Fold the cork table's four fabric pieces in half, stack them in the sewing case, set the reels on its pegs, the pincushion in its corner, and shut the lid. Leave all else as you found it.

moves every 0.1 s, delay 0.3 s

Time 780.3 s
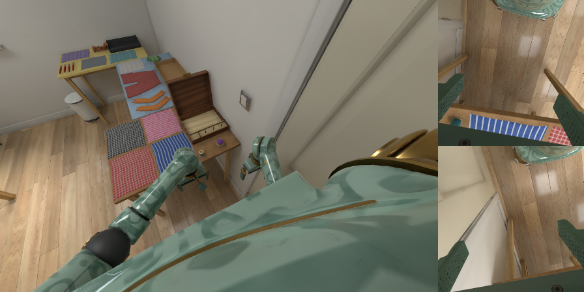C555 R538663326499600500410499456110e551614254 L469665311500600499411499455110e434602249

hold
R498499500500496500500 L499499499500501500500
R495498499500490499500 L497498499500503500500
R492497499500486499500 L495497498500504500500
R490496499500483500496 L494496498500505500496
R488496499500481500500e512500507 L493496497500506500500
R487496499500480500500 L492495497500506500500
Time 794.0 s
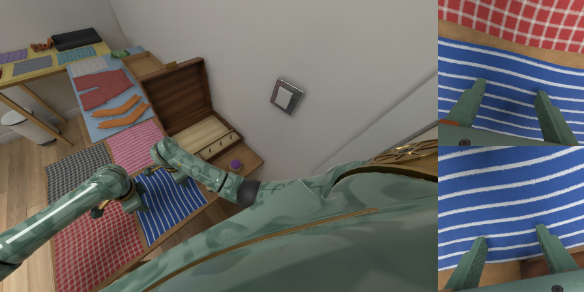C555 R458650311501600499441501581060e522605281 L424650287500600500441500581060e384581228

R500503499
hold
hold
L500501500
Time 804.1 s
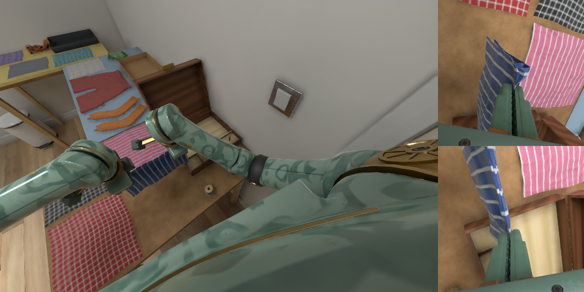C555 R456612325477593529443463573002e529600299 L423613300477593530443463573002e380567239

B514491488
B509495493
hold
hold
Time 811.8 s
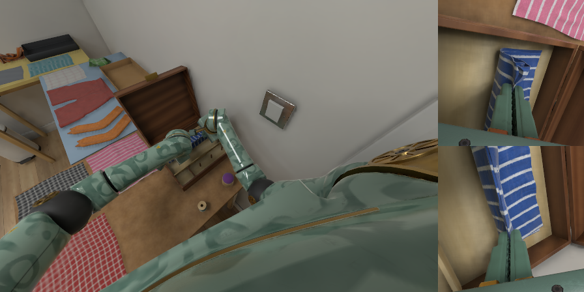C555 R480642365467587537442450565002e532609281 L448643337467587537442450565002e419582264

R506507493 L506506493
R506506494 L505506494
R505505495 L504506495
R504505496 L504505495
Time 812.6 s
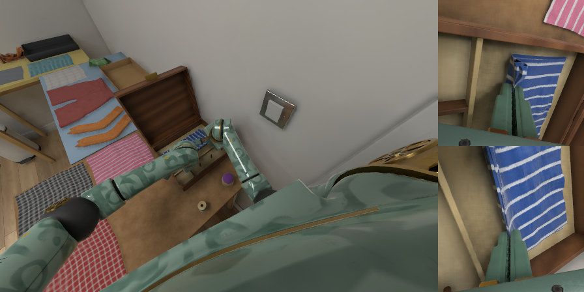C555 R484648360467587537442450565002e535611276 L453649332467587537442450565002e421585263

hold
R500499500500500500510 L500500499500500500510
R500499500500500500508 L500500499500500500508
hold
hold
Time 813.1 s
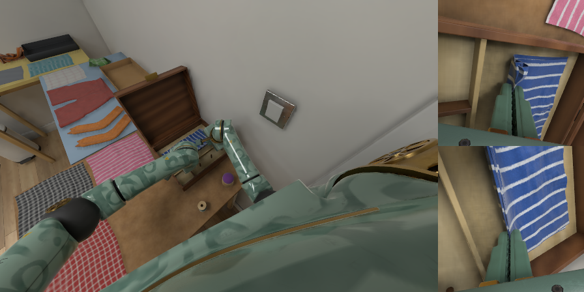C555 R484648360467587537442450565002e535611275 L453649332467587537442450565002e421585262

R500500499500500500507 L500499500500500500507
R500499499 L501499500
L501499499
hold
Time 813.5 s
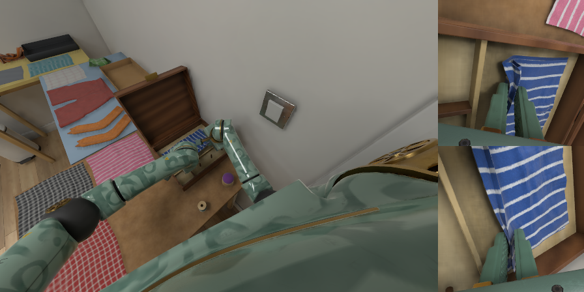C555 R484648360467587537442450565010e535611275 L453649332467587537442450565017e421585262

hold
hold
R501499499500500500505 L500499500500500500505
hold
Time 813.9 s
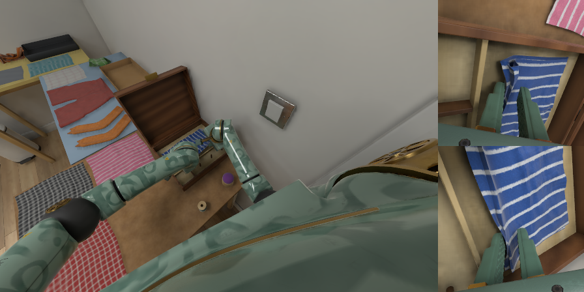C555 R484648360467587537442450565017e535611275 L453649332467587537442450565017e421585262

R501499499 L501498499
R501498499 L501497498
R501496498500500500503 L501496498500500500503
R501494498 L501495498e497496502
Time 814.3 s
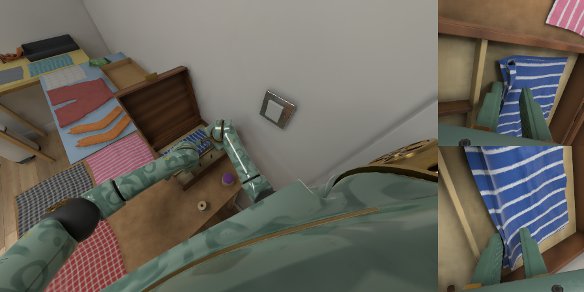C555 R484648360467587537442450565022e536611275 L453649332467587537442450565022e421585262

R502493497499500499500 L502493498499500499500
R503492497498500499500 L502492497498500498500
R502491498498500498503 L502491497498500498503
R502490497498500498500 L502490497
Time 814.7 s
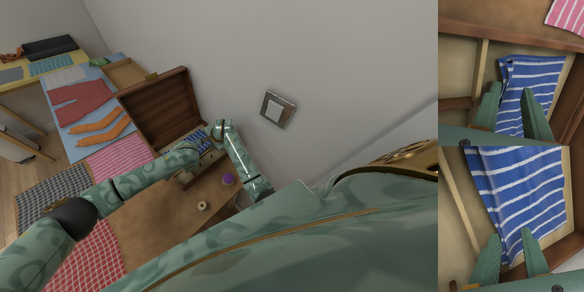C555 R485646359468587537442451565025e536611275 L454647331468587537442451565025e420584263

R502488497 L501488497498500499500
R501486496498500498500 L501486495498500498500
R500484495497500498503 L500485494498500498503
R499482494497500498500 L500483494497500498500
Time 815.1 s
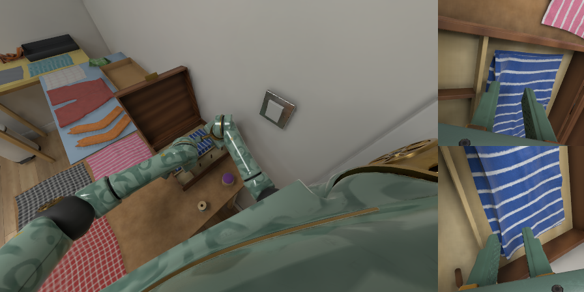C555 R486642358469589534441454566028e537611277 L455643330469589535441454566028e419584263

R500481493497500497500 L499481494497500498500
R500480493497500497500 L499480493497500498500
R499480493497500498500 L499480492497500497500
R499487496 L500487495
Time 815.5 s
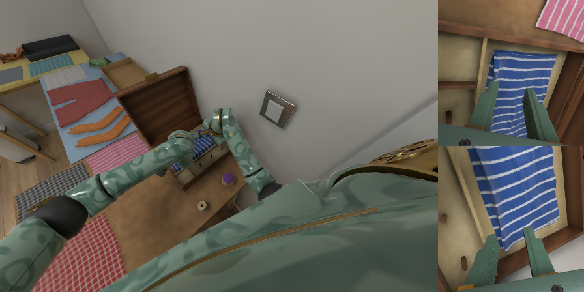C555 R486635355472591531440458568031e539610281 L455636328473591531440458568031e416582263

R500496499499500499503 L500496498499500500503
hold
R500500500 L500500500
hold
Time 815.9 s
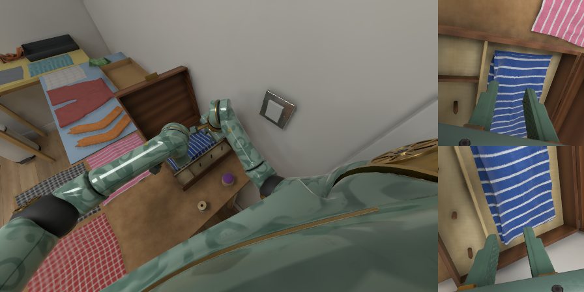C555 R486628353475593528439462569031e540609286 L455629325475593528438462569032e413580263

R500499499
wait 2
B500501501
B499506511
B498515528
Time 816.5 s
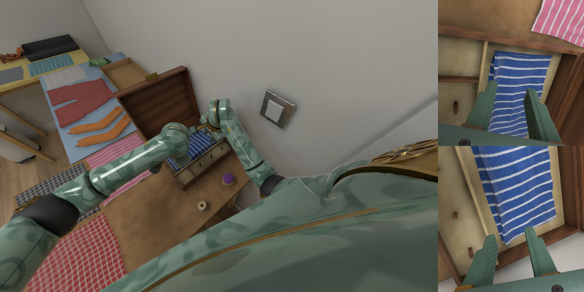C555 R486628353475593528438463569034e540609286 L454630325475593528438463569034e413580263

B497524544
B495529554
B495531557
B496527551
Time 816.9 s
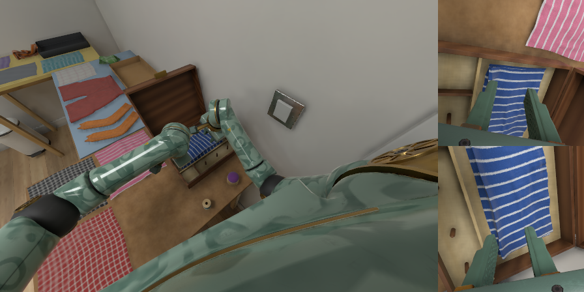C555 R485629353475593528438463569034e540609286 L454630325475593528439462569034e413580263

B497519536
B498510518
hold
hold
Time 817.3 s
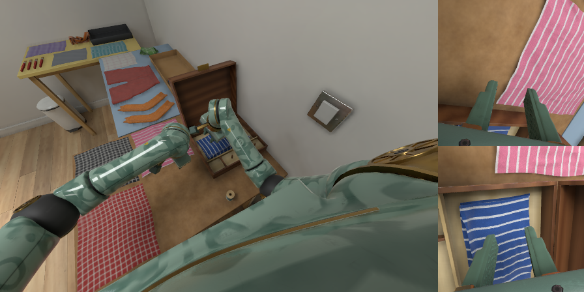C555 R486628353476593528438463569034e543609287 L455630325475593528438463569034e415580265

hold
hold
hold
hold
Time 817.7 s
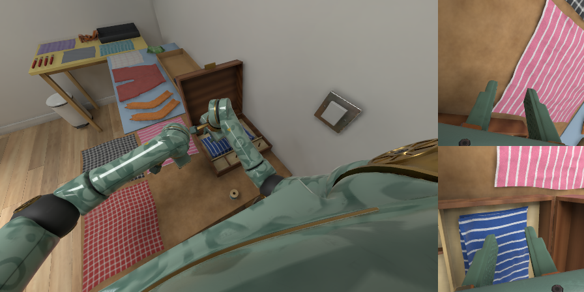C555 R486629353475593528438463569034e540609286 L454630325475593528438463569034e413580263

hold
R494502499498502498500 L492502500498502498500
R488504498496503496500 L483504501495504496500
R485504497495504496500 L479504502494504495500
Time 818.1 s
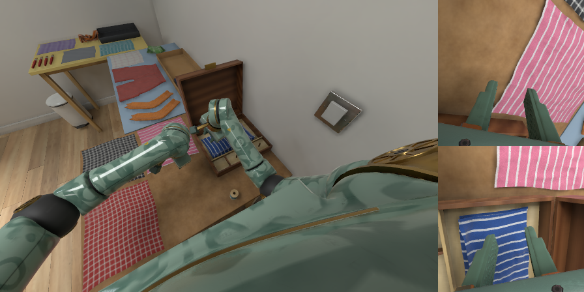C555 R486628353475593528438463569034e540609286 L454630325475593528438463569034e413580263

R486504497494505496500 L480504503495504495500
R486504497494505496500 L482504503495505496500
R485504496494505496500 L482505502494505496500
R485504496494504496500 L481505502494505496500
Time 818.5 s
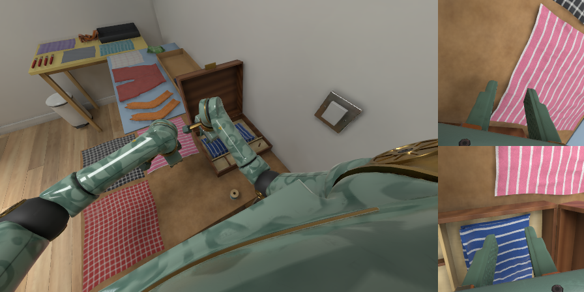C555 R481630352482596523440471575034e536607289 L448631326482596523440471575034e409579261

R485504497495504496500 L481504502494505496500
R485505497495504496500 L481504503494504496500
R485505496494505496500 L482504503494504496500
R485504496494505496500 L482504503495505496500
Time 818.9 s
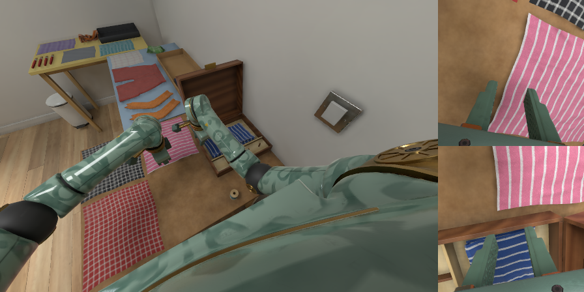C555 R474632351489598515444482581034e529603293 L439634327489598515445482581034e405578259

R485504496494504497500 L482504503495505497500
R485504497494504497500 L482505502494505497500
R486504497494504497500 L484504502494504497500
R492502498497503498500 L490503501496503498500
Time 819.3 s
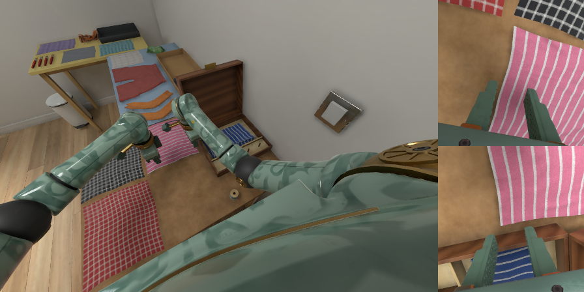C555 R468635350497600507450492586034e521598296 L431636328496600507450492586034e403577259

R498500499 L496500500
R500499499500500501500
hold
R500500500 L500501500
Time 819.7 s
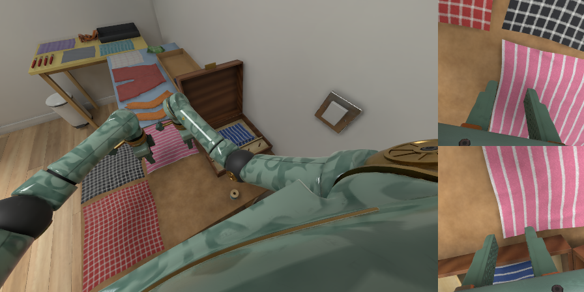C555 R463636349501600500454500589034e514593298 L425637329500600500454501589034e404575261

R500503501 L499504501
R499507501 L499507501
R498511500 L500510501
R498513501 L499514501
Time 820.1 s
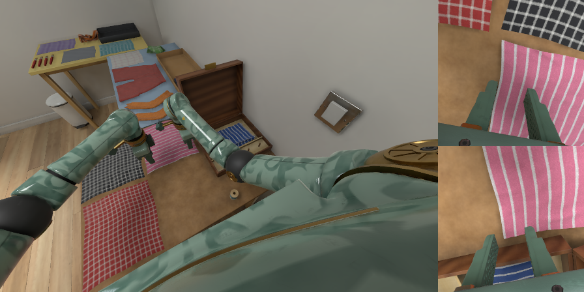C555 R463637349500600500454500589034e514593298 L425638329500600500454500589034e404575261

R498515501 L498516501
R498516501 L498516501
R498516502 L498516502
R498516502 L498516502501499500500
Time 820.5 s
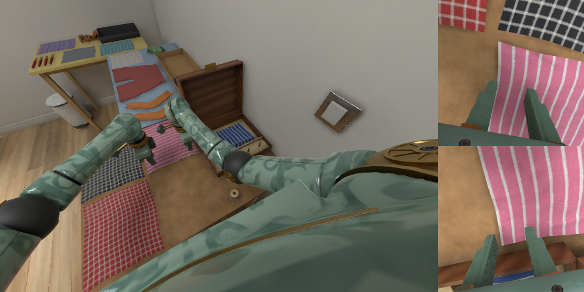C555 R462642350500600500454500589034e513593297 L424643330500600500454500589034e406577261

R498515501 L498515501
R498513501 L498514501
R498511501 L499512501500500500500
R498509501 L499509501
